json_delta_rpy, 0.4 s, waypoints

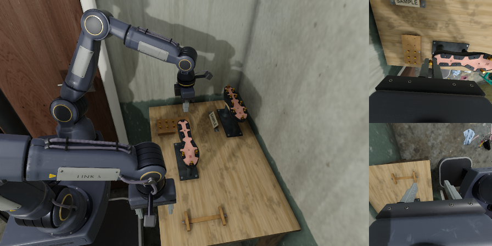R 356 -257 230, 0 0 -100, -100 0 0, 70. L 512 174 212, 0 0 -100, 0 -100 0, 8. Base. Camera 379 -559 869, 12 70 -71, 99 -16 1

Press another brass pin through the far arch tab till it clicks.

{"right": {"position": {"x": -0.1, "y": 0.0, "z": 0.0}}, "left": {"position": {"x": 6.3, "y": -102.7, "z": -0.3}, "rotation": {"roll": -0.2, "pitch": -0.1, "yaw": -0.1}, "grip": 0.00}, "base": {"forward": 0.2, "left": 0.0, "turn_left": 0.0}}
